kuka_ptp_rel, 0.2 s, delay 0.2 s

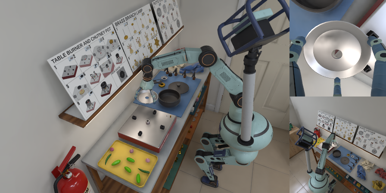R joints -24 25 68 -8 71 -70, 540 217 969, 9 -1 -100, -11 99 -2, 142, tips 0 -84 145, 69 37 147, -67 37 147. Torso joints 143. Base. Camera 28 1108 1791, 40 -67 -62, -88 -46 -7

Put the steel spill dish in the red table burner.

PTP_REL {A1 -4.47, A2 1.46, A3 -1.98, A4 -0.33, A5 1.78, A6 2.32}
GRIP(128.3)
SET_thumb({thumb_x 0.0, thumb_y 1.0, thumb_z 0.0})
SET_index({index_x 1.3, index_y -0.5, index_z 0.0})
SET_middle({middle_x -1.1, middle_y -0.1, middle_z 0.0})
